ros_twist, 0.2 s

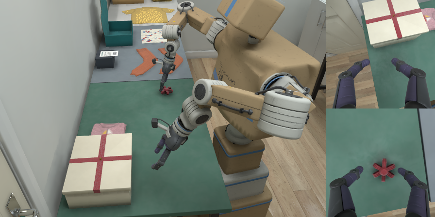R 258 -426 859, 19 -7 -98, -46 -89 -2, 84, tips 0 -50 146, 0 50 147. L 447 236 1011, 48 -17 -86, -35 -94 -1, 52, tips 0 34 146, 0 -34 146. Base. Camera 574 863 1694, -19 -78 -60, -97 24 -1

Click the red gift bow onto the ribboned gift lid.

right_twist: {linear: {x: -0.010, y: -0.011, z: -0.009}, angular: {x: 0.00, y: 0.00, z: 0.00}}
right_gripper: {position: 0.084}
right_thumb: {thumb_x: 0.000, thumb_y: 0.000, thumb_z: 0.000}
right_index: {index_x: 0.000, index_y: 0.000, index_z: 0.000}
left_twist: {linear: {x: -0.003, y: -0.003, z: 0.003}, angular: {x: 0.03, y: -0.02, z: 0.03}}
left_gripper: {position: 0.052}
left_thumb: {thumb_x: 0.000, thumb_y: 0.000, thumb_z: 0.000}
left_index: {index_x: 0.000, index_y: 0.000, index_z: 0.000}
cmd_vel: {linear: {x: 0.000, y: 0.000}, angular: {z: 0.00}}
